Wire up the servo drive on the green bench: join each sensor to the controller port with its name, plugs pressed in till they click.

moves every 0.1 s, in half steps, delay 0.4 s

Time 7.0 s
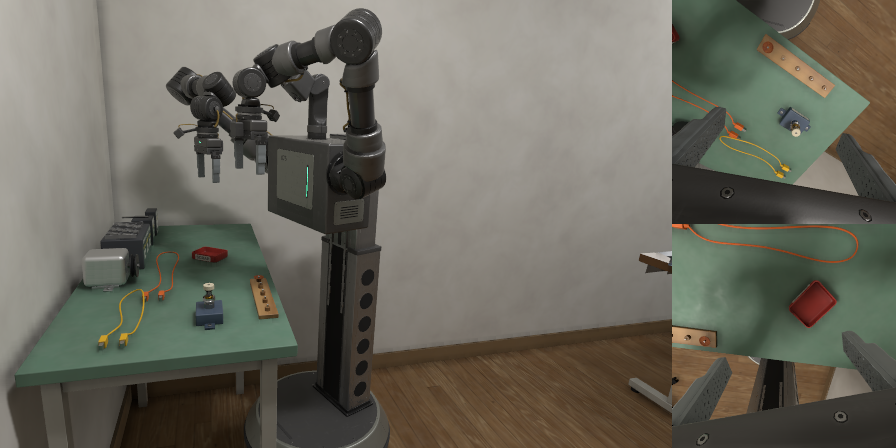C514 R398556597501600500439500580110e365483651 L441539538500600500560500420110e506457518

hold
B500500502
B500500507
B500500515
B500500522
B500500530
B500500536
R501500498 L503500499 B500500544
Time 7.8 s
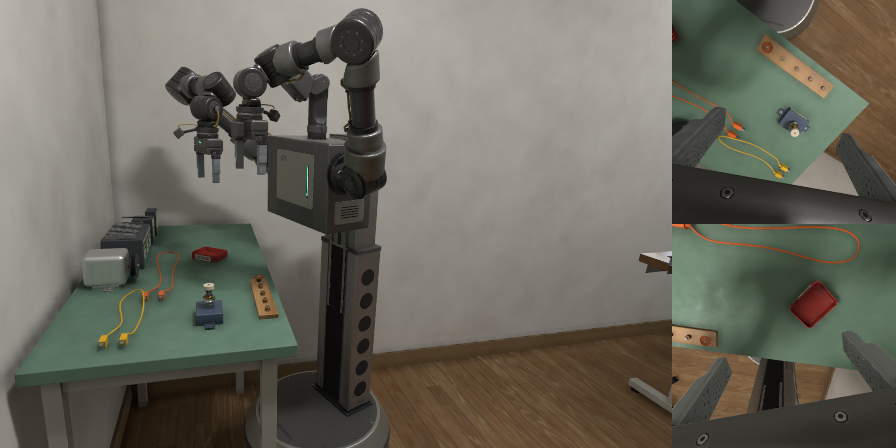C514 R398556596501600500438500579110e365483650 L442539537500600500561500421110e506457518

B500500549
B500500556
B500500561
B500500565
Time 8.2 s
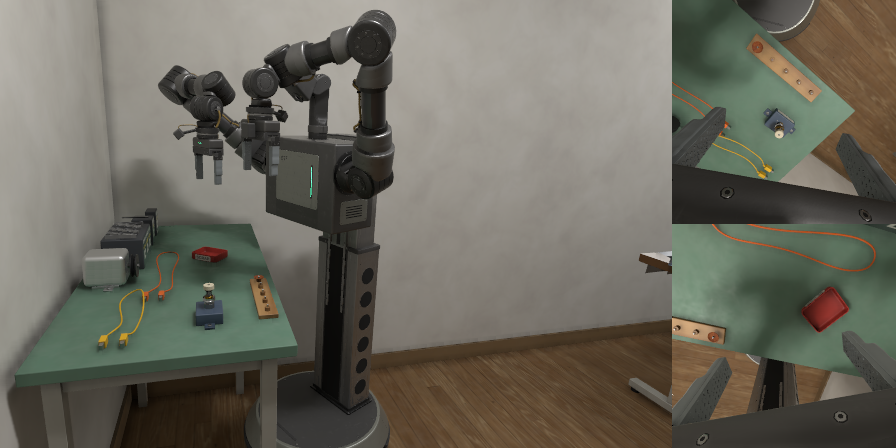C514 R401556588501600500431500573110e363483639 L450539533500600500568500427110e515457519

B500500569
B500500575
R503500499 B500500578
L503500499 B500500580
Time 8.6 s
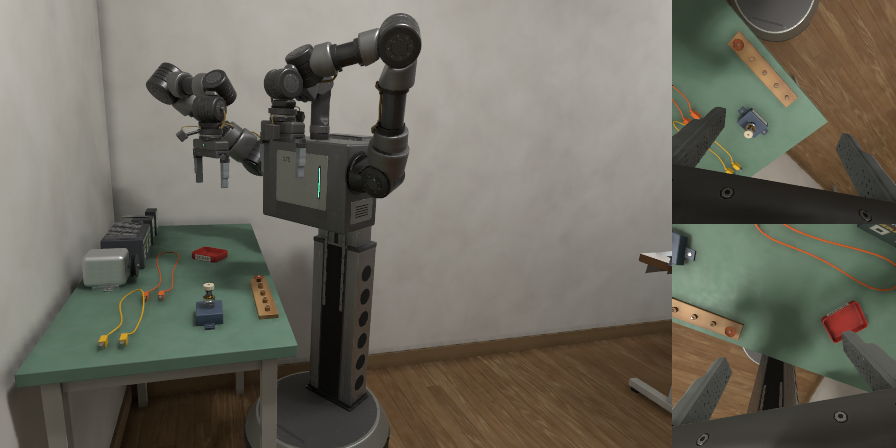C514 R408556573501600500420500560110e362483618 L466539527500600500580500440110e531457524

B500500582
B500500585
B500500585
B500500586
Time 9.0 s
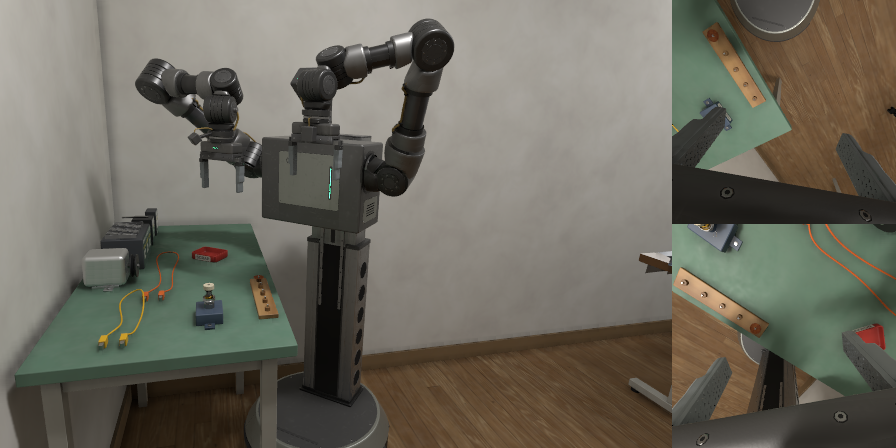C514 R421556555501600500409500541110e365483590 L487539524500600500591500459110e551457535

B500500586
B500500585
B500500584
B500500581
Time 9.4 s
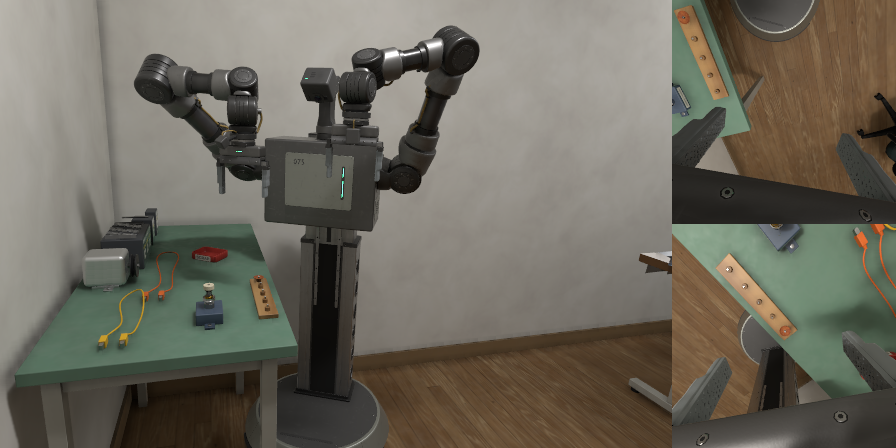C514 R439556539500600500401500517110e377483560 L511539525500600500599500483110e570457552

B500500578
B500500575
B500500571
B500500566
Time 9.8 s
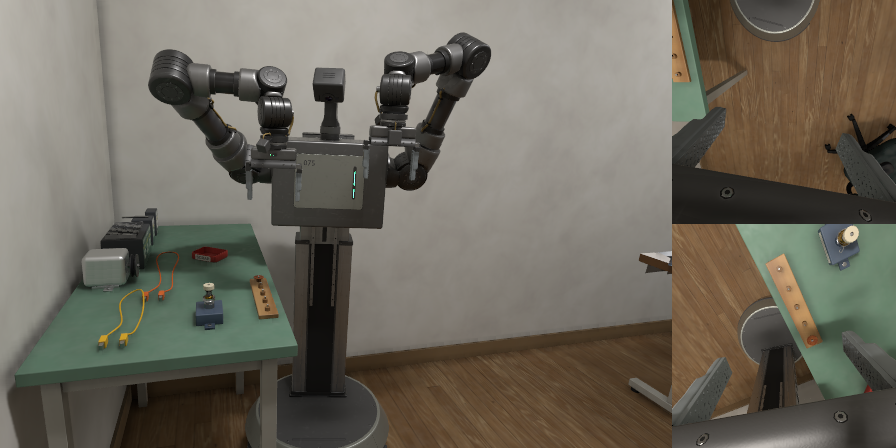C514 R461556529500600501400500492110e396483533 L535539533500600500600500508110e585457574

B500500561
B500500555
B500500549
B500500543
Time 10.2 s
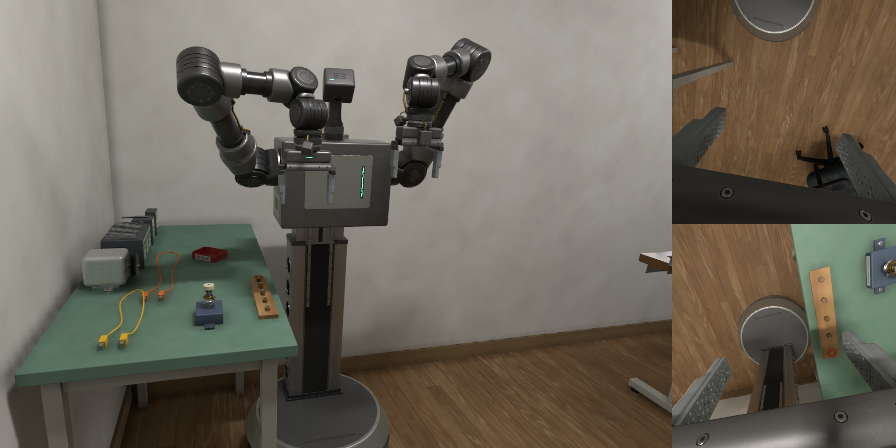C514 R482556524500600501404500470110e418483513 L552539545500600500596500529110e593457596

R498498499 B500500537
R498498499 L498500499 B500500530
B500500524
R497500501 B500500516
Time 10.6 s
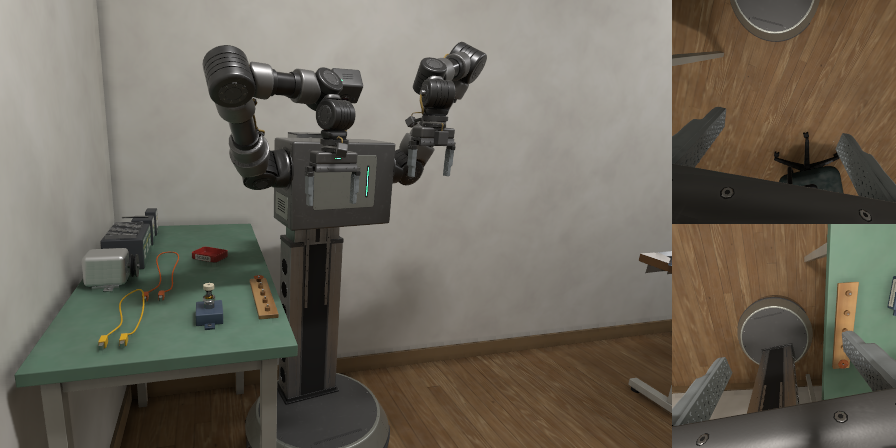C514 R497556524500600501410500456110e437483503 L564539555500600500590500544110e596457613

R496500500 L498498499 B500500508
B503500500
R498500499 B513500492
B527500482
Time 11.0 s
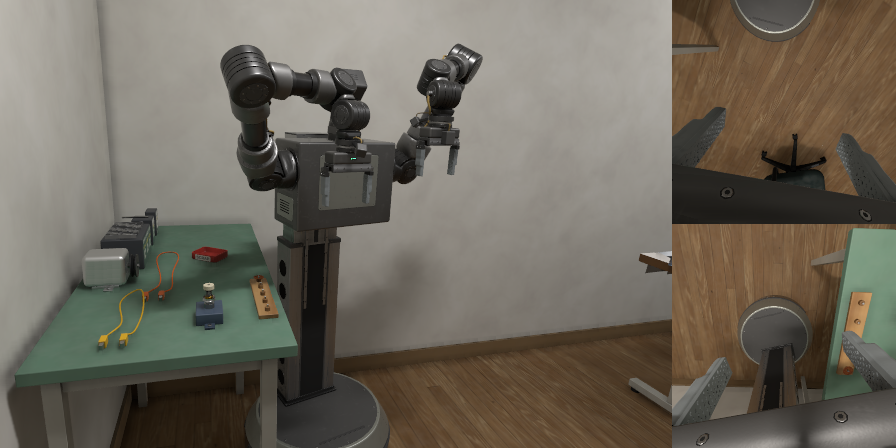C514 R505556525500600501415500448110e448483498 L569539562500600500586500552110e596457623

B541499473
L505506487 B551498465
B558498462
R497502496 B562498462
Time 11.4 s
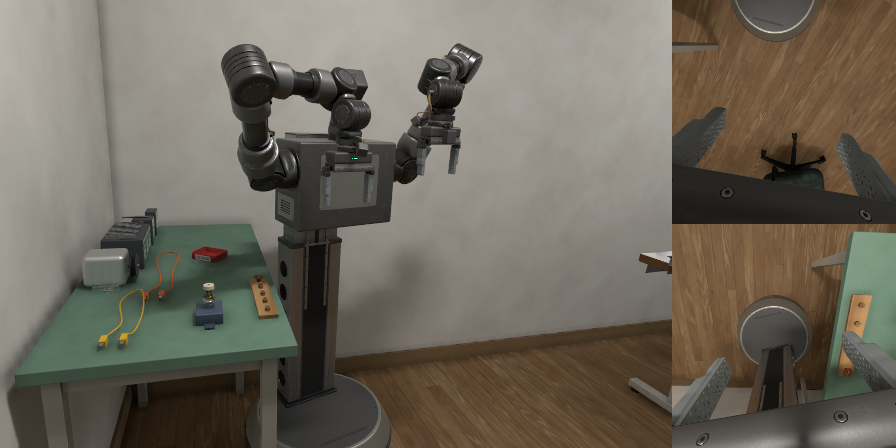C514 R506555523500600500414500449110e449483496 L569538559500600499586500551110e597457622

B563498461
L499498502 B558498462
B550498467
B540499474
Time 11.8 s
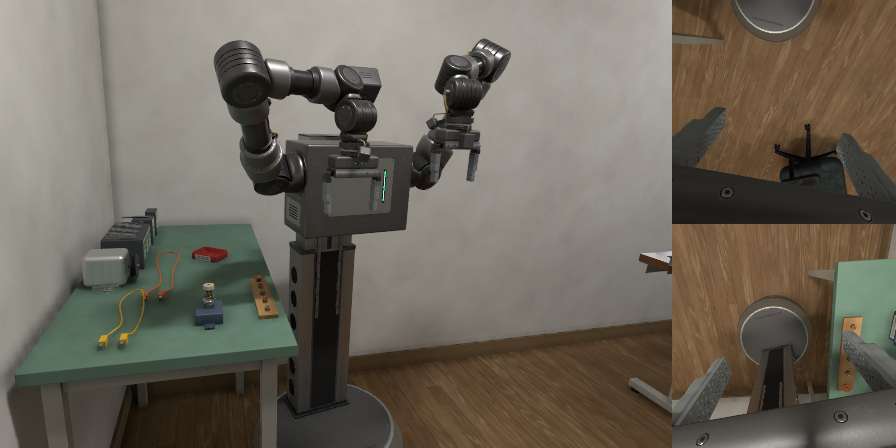C514 R507556501500600501409500457110e448483483 L574539531500600500591500542110e606457594

B527499483
R500496509 L499498511 B513500492
B503500496
B499500493
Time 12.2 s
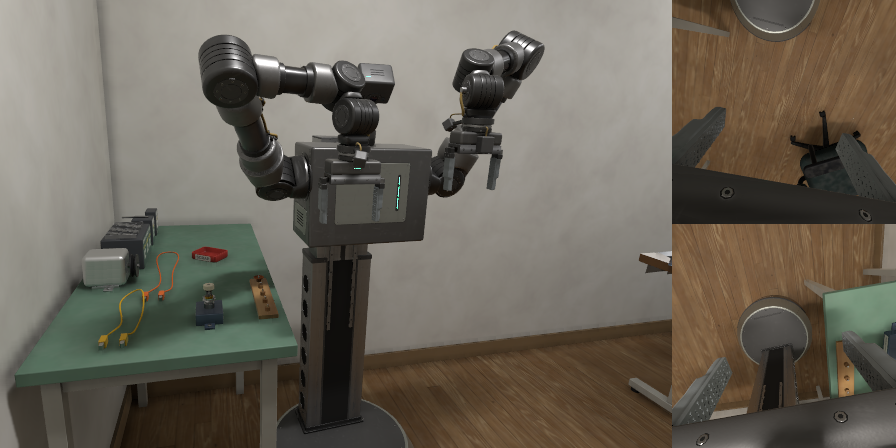C514 R505556479500600501405500468110e444483467 L575539501500600500595500532110e614457560

L500498504 B499500485
B500500477
R497504494 B500500471
L497500496 B500500464
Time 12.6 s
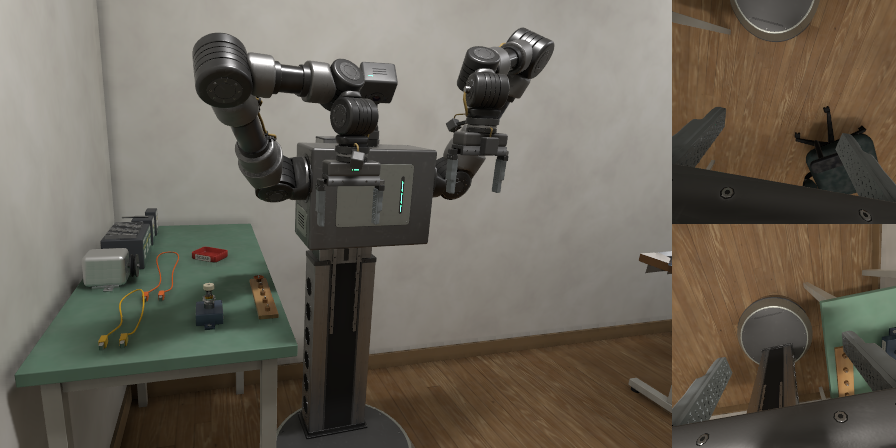C514 R505556475500600501405500470110e443483462 L575539496500600500595500530110e616457549

B500500458
R498498504 B500500452
B500500447
B500500442
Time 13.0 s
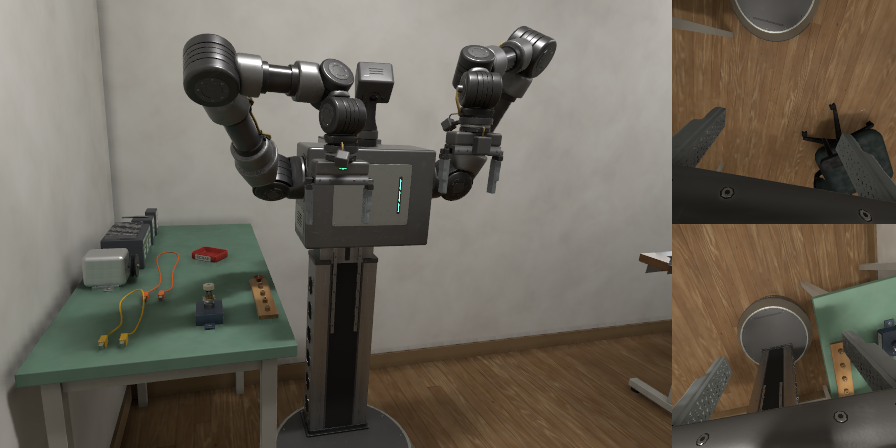C514 R498556476500600501403500477110e437483467 L570539491500600500597500523110e614457544

B500500436
L498500499 B500500432
B500500428
B500500424
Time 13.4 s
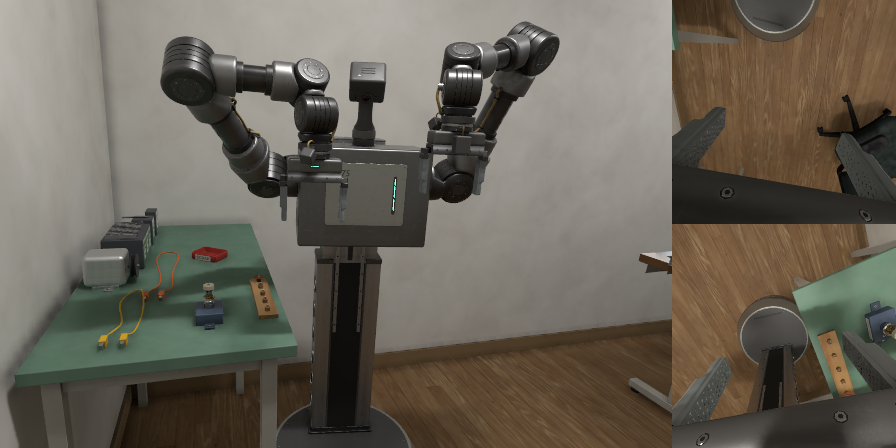C514 R484556480500600500400500491110e423483478 L557539484500600500600500508110e610457530

B500500421
B500500419
L499500502 B500500416
R499498502 B500500415
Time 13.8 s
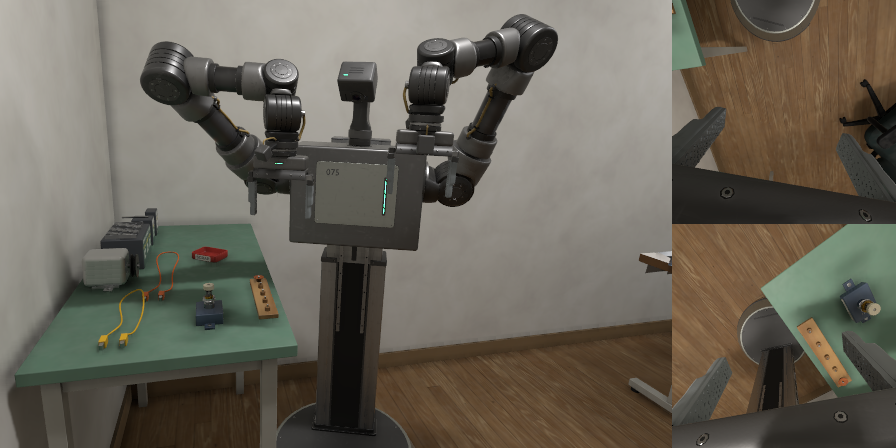C514 R466556488500600500401500512110e406483498 L538539477500600500599500488110e599457512

B500500413
B500500414
B500500414
R502500501 B500500414
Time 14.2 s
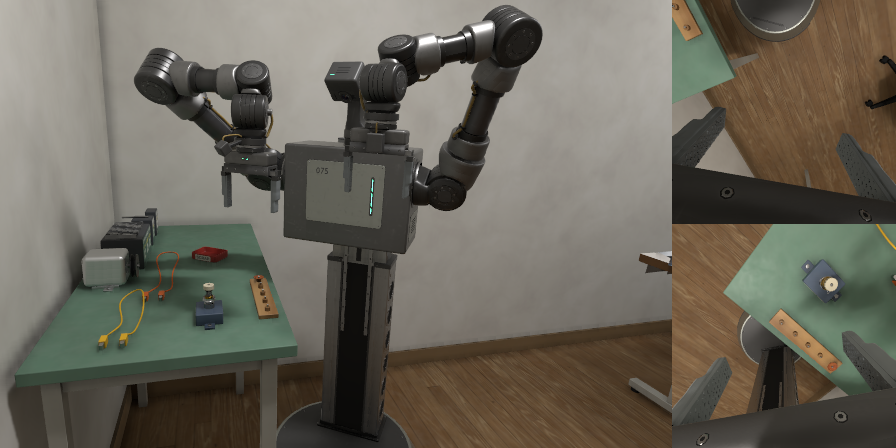C514 R447556502501600500406500535110e392483526 L515539474500600500593500464110e583457493

B500500416
B500500418
B500500420
B500500422
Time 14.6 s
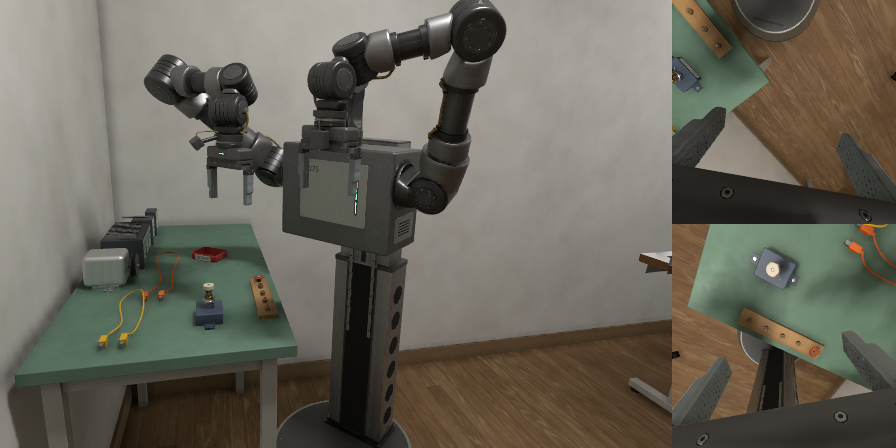C514 R431556522501600500419500558110e385483559 L490539478500600500581500442110e560457479

B500500426
B500500430
B500500434
B500500440
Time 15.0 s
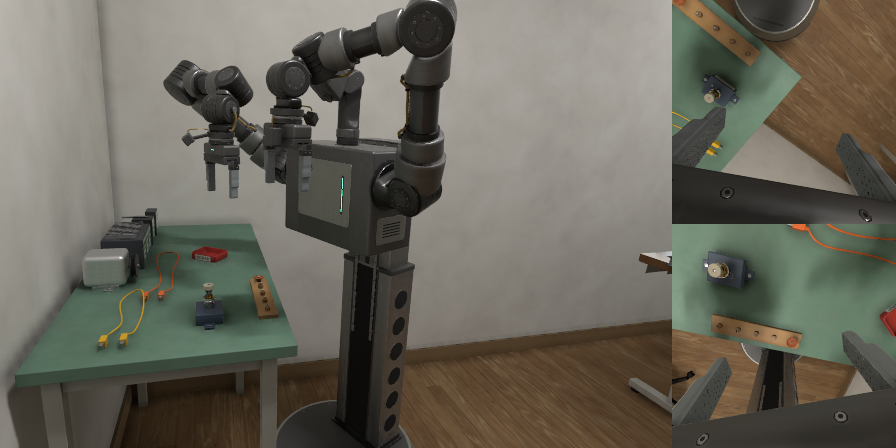C514 R422556543501600500435500576110e385483591 L468539486500600500565500424110e537457470

R501500498 B500500444
B500500450
L501500498 B500500456
B500500462
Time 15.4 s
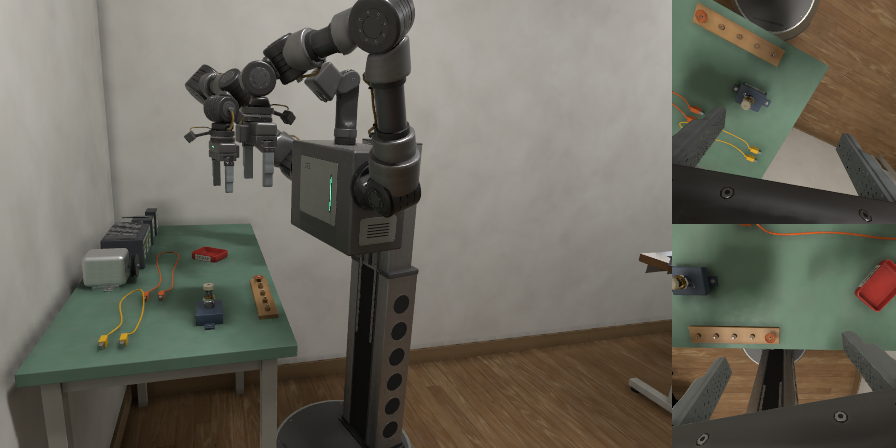C514 R418556563501600500452500588110e393483618 L452539497500600500548500412110e515457468

B500500468
B500500474
R501500498 L501498498 B500500482
L502498496 B500500489
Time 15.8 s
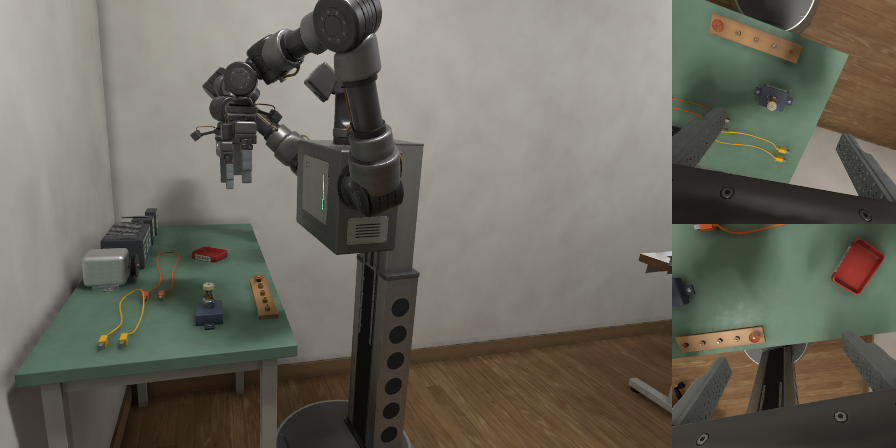C514 R418556577501600500465500594110e401483636 L442539507500600500535500406110e499457469

L502500496
hold
hold
hold
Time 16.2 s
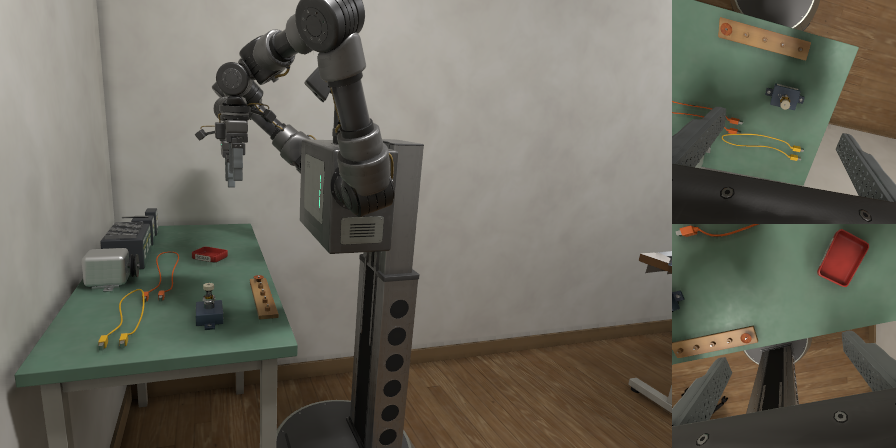C514 R419556583500600500471500596110e406483644 L438539512500600500528500404110e491457470

R500500500
hold
hold
R494500506500516500500e514486512 L487506486503488499460e483512484
R488500514499534502500e528474524 L472514472504474497460e465524468
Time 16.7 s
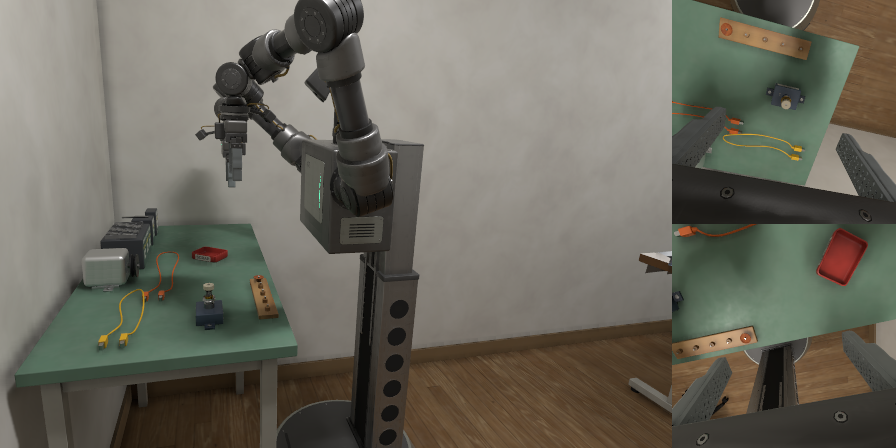C514 R419556583500600500472500596110e407483645 L438539512500600500528500404110e491457470

R482498520499548502500e539464532 L456526456506460497460
R479498523499558502500e537472533 L447534447507452495460
R476498528496570503500e530484537 L443546442509448496460
R471498532495582504500e527488539 L441558441509446496460
R469496538495590502500e521496541 L440568443508446498460
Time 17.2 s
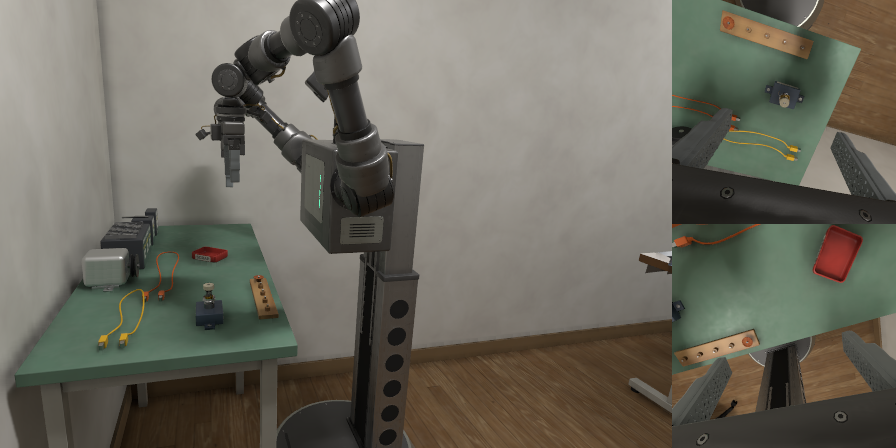C514 R418556585500600500483500599110e410481647 L435540509501600502536501407092e487460467

R469496538495594502500e512506541 L443572445506448497460
R466494538495596502500e508512540 L446574448506450497472
R466492538492598502500e521498536 L448578449506452497500e452574449
R469490538493596501500e526494536 L449580452508452498500
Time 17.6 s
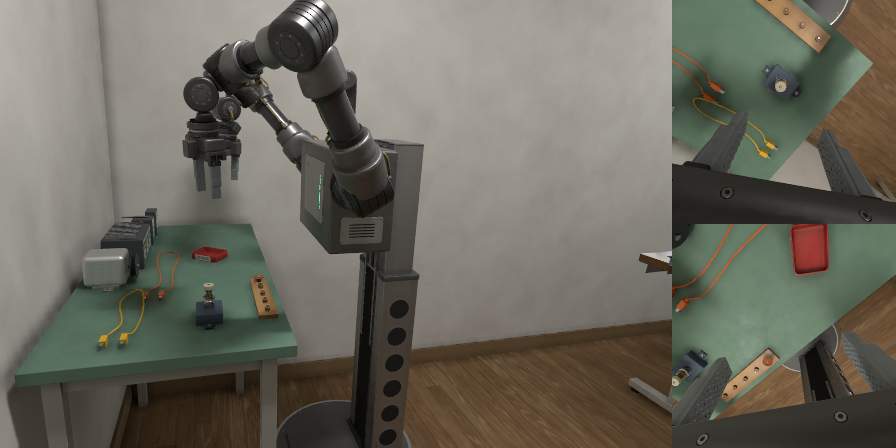C514 R413556590498600498532502595110e416476654 L424550498503600509567505426070e478468459

R469488536493594501500e521500534 L451580451508454498500e459582453
R469486538491596500500e512510533 L451582451506454497500e463582460
R468486539489598499500e512510533 L450582453506456497500
R468486539489596499500e523498528 L451584456506458497500
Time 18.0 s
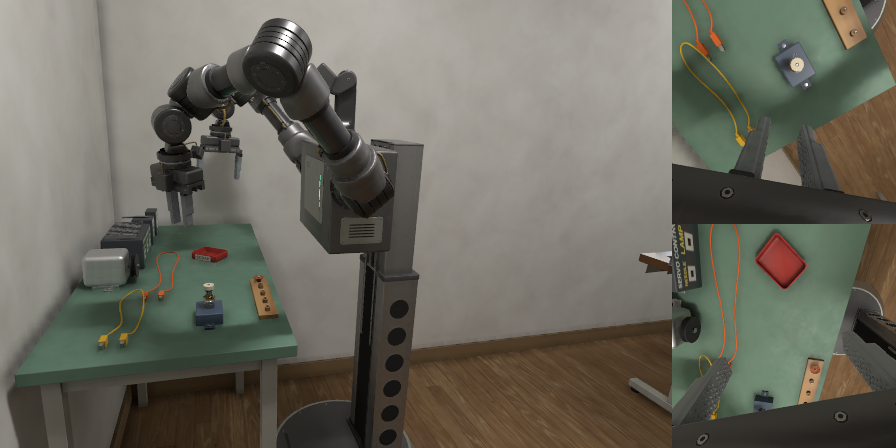C514 R405555598495600496585506552110e419477663 L412565487502599514589505456028e468481450

R469484538489596499500e525494525 L454584455505458498500
R469482536489596499500e518502526 L456586456505460498500
R469480536488596498500e512510524 L456586459505464498500
R467480537486596497500e510510524 L461586463505470498500e475578487
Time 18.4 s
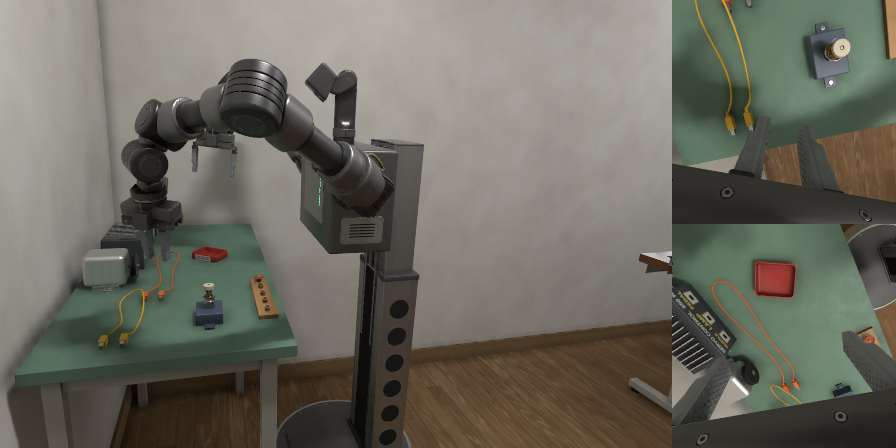C514 R399552606493600494599506486110e423478670 L402582477499598520599504487028e460497441

R467482537486596497500e508510523 L468578471504478500500e482576488
R469480538487596495500e510506519 L477564479502484501500
R471478537485594494500e520496513 L484548487500490500500
R471478537485594494500e520494513 L492526494
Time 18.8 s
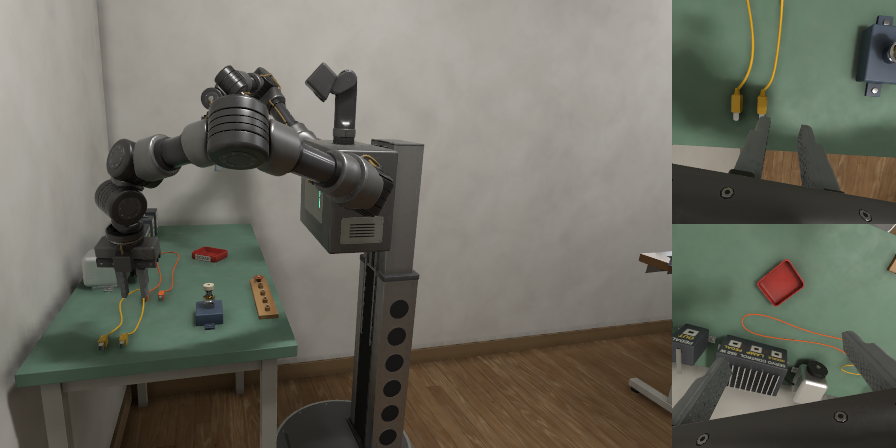C514 R392548613489599492567501426110e427479676 L392600467495597523599501516028e454511438

R469478536482594495500e510502515
R469480538483594493500e503508515
R469482538481594492500e502510513
R469482538482596491500e512498507
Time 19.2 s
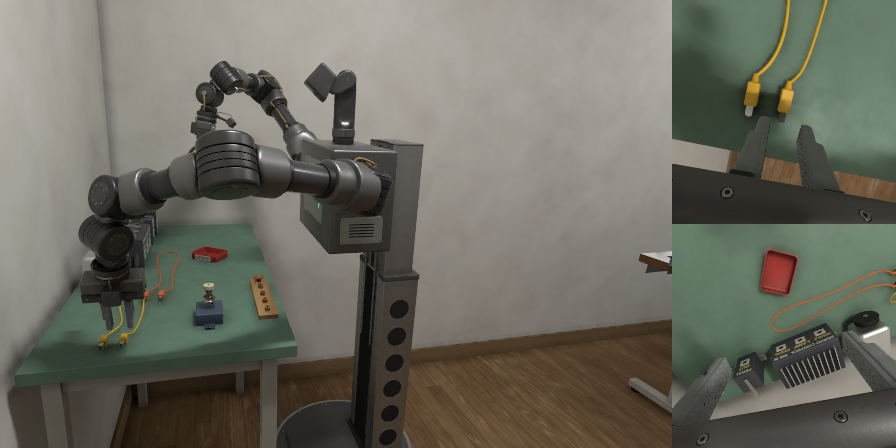C514 R385544621487599490504490401110e430480680 L387614462493597525596500529028e451524437

R469484536481594492500e513496505
R469484536481594492500e505502507
R469488538480594491500e497512510
R466492538479594489500e493514510
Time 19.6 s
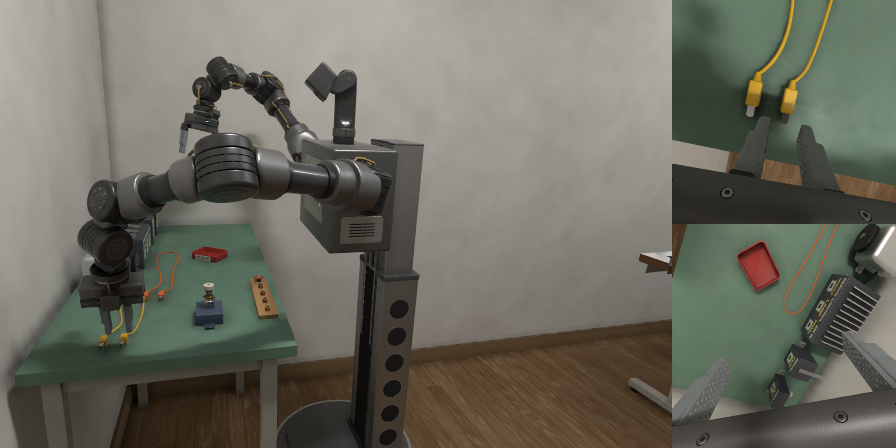C514 R379540629484598487440480423110e431481683 L387616462493597524596500529028e450525438

R466498538477592488500e494512508
R467504537479588489500e494514511
R470514534481582490500e493518512
R474528532482572491500e491526518
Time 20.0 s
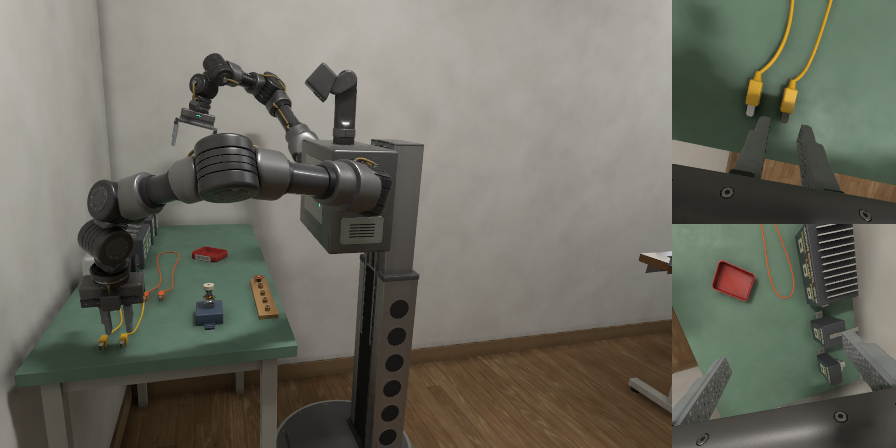C514 R372537637481597485404479481110e433482685 L387616462493597524596500529028e450525437

R475542530484560492500
R479550527488546493500
R482546520491534495500
R492528511495518497500
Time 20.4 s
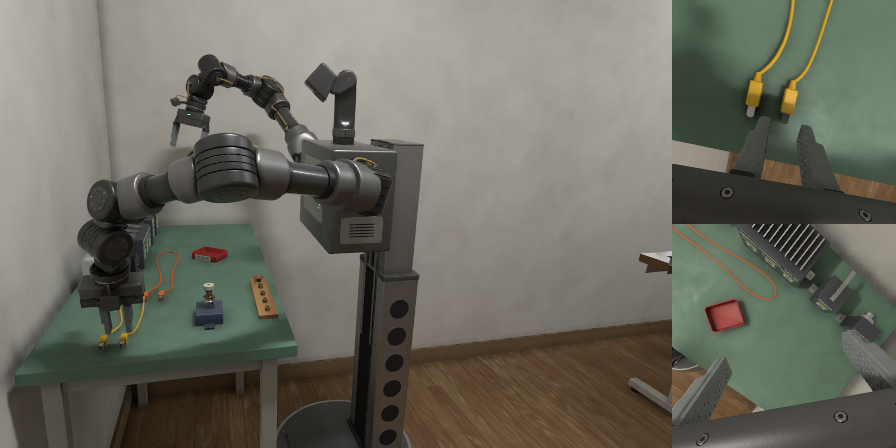C514 R365538644480596483411489545110e431485687 L387616462493597524596500529028e450525438

R499508502
hold
hold
hold
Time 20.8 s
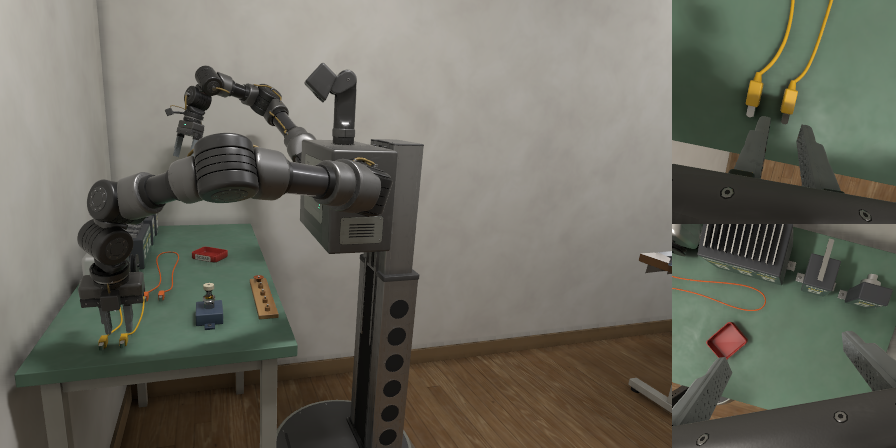C514 R361547650479596481433499574110e429492691 L387616462493597524596500529028e450525437

hold
L502516501
L502534501502500501500
L503544499
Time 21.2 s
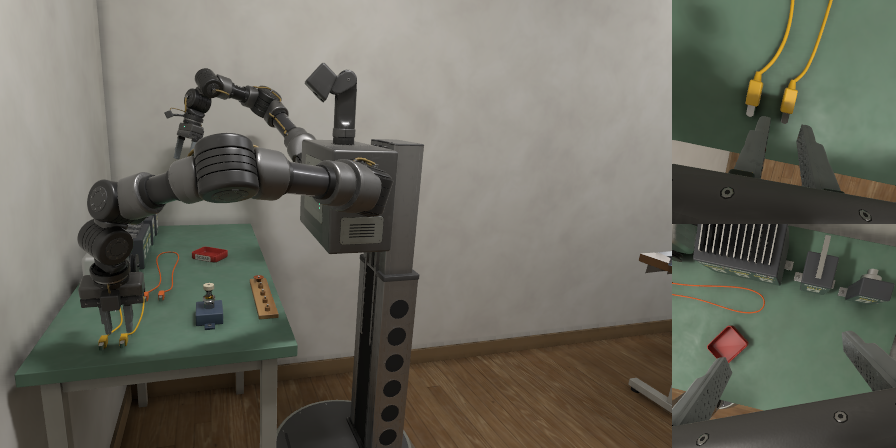C514 R361548650478596481434500575110e429493692 L387616462493597524596500529028e450525438

L503542499
L502534501
L499522502
L500510500500502500500
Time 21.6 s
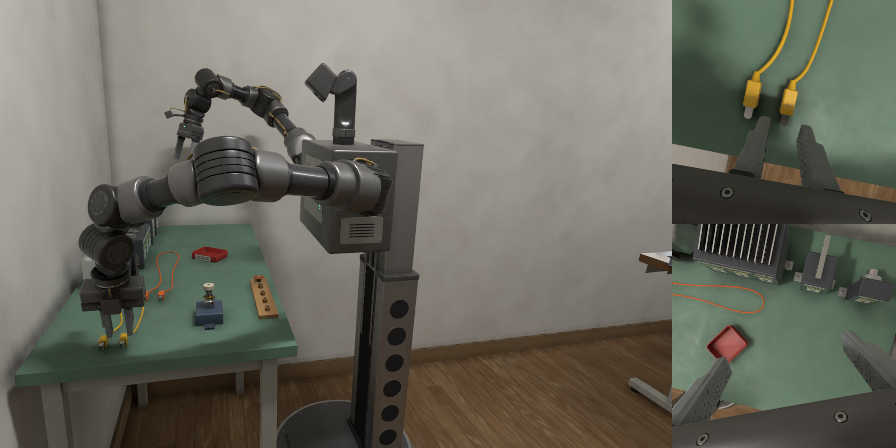C514 R361548650478596481434500575110e429493692 L387619463493597525596500529028e450527437

hold
R500500500
hold
L502502501
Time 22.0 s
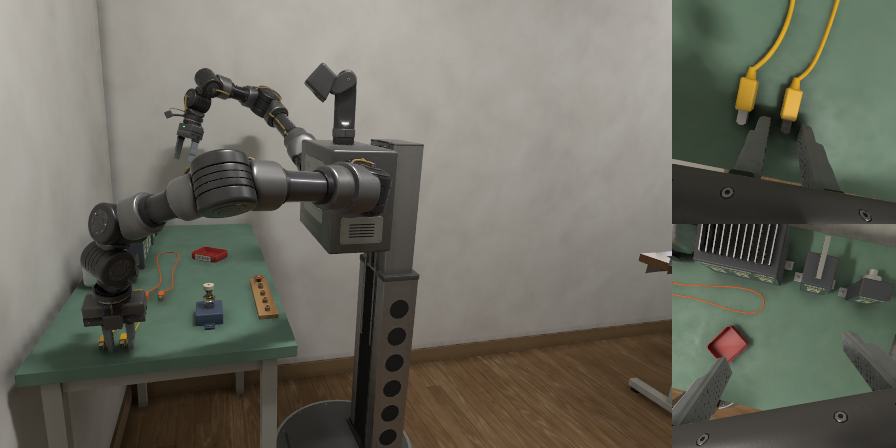C514 R360548650478596481434500575110e429493692 L387626463493596525596500529028e449531437

hold
L501502503
hold
L501502503500500500472
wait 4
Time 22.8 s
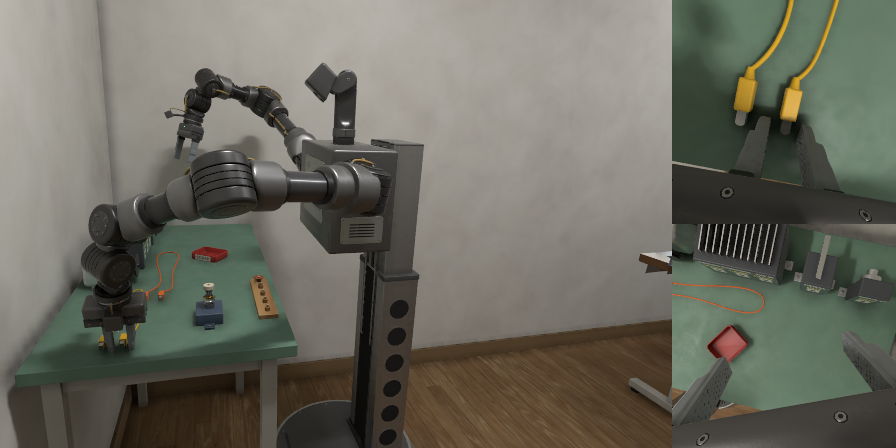C514 R361548650478596481434500575110e429493692 L387626463493597525596500528028e449531437

hold
R500502496501500498460 L500496500
R506512472498500495460 L499476502
R513524446495498488460 L499450506
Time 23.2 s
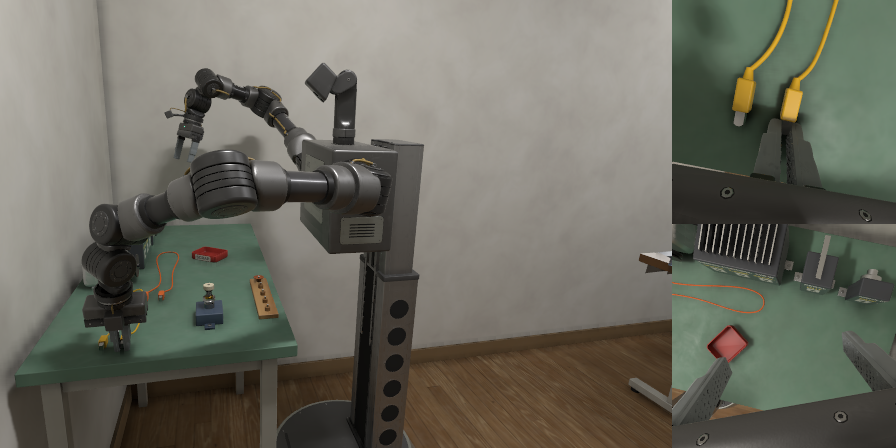C514 R361548650478596481434500575110e429493692 L387626463493597525596500528007e449531437

R519536422491496484460 L500428530503506506500
R525542407488494480460e463506471 L500422559508514515500
R527544399487494477464e460506465 L499436586513520523500
R527544399487494477500e456512463 L500458602516524525500
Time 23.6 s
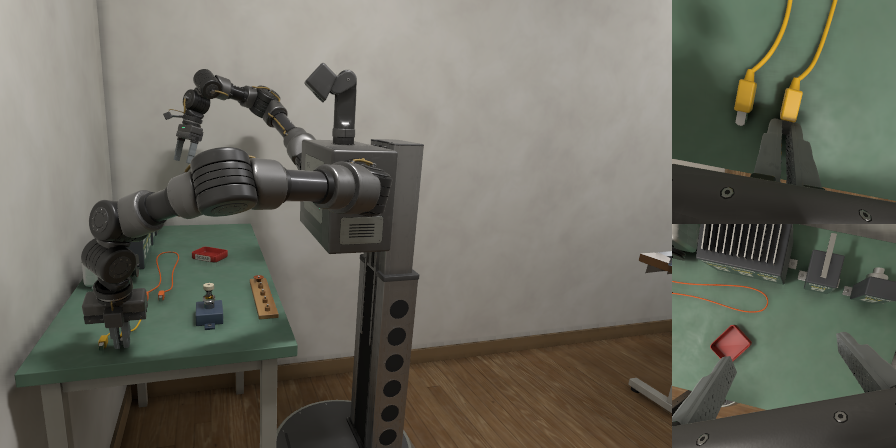C514 R361550646481596480434503575093e428493691 L387623463493597525596500528007e449530437

R525544398487496477500e454518464 L501474609515526526500
R525546398485496476500e453522461 L500480614517526527500
R524544400485494476500 L500482614517526527500
R525544398487494477500 L500484614517526527500
